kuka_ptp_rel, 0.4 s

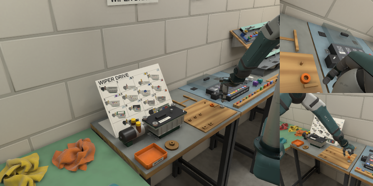R joints -40 49 94 -1 15, 533 431 930, -8 13 -99, 88 48 -1, 20, tips 15 22 124, 15 71 125, 7 43 74. Torso joints 721. Base. Camera -611 208 1472, 75 52 -41, 56 -83 -4

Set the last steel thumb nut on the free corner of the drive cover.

PTP_REL {A1 0.93, A2 4.18, A3 -2.19, A4 -2.34, A5 0.33}
GRIP(19.7)
